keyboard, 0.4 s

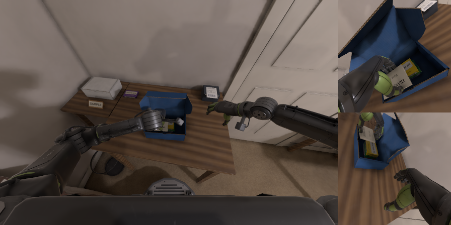R 250 492 344, 1 99 13, -71 -9 70, 83, tips 15 -2 124, 21 96 125, 4 96 125, -13 96 121, -28 97 106. L -40 530 336, -1 100 3, -8 3 -100, 57, tips 16 -11 124, 21 -83 125, 4 -84 125, -12 -82 122, -27 -79 109. Base. Head 0 52. Camera 1411, 0 79 61, 100 0 0

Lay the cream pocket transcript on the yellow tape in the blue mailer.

R> x1 L> d31 f17 w36 k6 x15
